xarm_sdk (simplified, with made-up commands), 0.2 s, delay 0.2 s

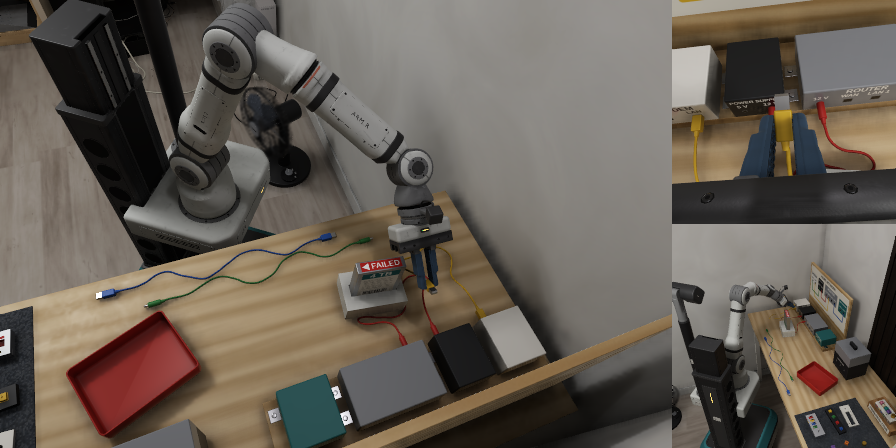R 638 -200 165, 43 -63 -65, -83 -56 0, 14. Base. Camera 499 -635 940, -7 55 -84, 96 26 9
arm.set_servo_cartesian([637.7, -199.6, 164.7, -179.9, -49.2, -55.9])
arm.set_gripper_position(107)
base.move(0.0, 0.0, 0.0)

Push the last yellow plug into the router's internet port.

arm.set_servo_cartesian([586.2, -254.4, 145.1, -180.2, -40.1, -53.9])
arm.set_gripper_position(0)
